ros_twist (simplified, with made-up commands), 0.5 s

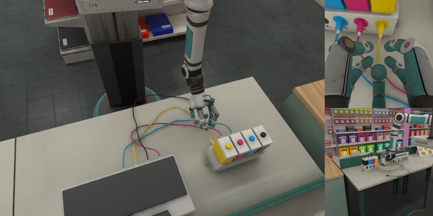R 548 348 83, 73 17 -66, -38 -70 -61, 30, tips 0 -29 147, 27 -9 147, 11 15 147, 12 -17 93, -18 -6 147. Camera 920 45 897, -51 13 -85, 19 98 4

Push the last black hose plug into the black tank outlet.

twist: {linear: {x: -0.222, y: -0.042, z: -0.003}, angular: {x: -0.01, y: 0.02, z: 0.55}}
gripper: {position: 0.029}
thumb: {thumb_x: 0.000, thumb_y: 0.000, thumb_z: 0.000}
index: {index_x: 0.000, index_y: 0.000, index_z: 0.000}
middle: {middle_x: 0.000, middle_y: 0.000, middle_z: 0.000}
ring: {ring_x: 0.000, ring_y: 0.000, ring_z: 0.000}
little: {little_x: 0.000, little_y: 0.000, little_z: 0.000}
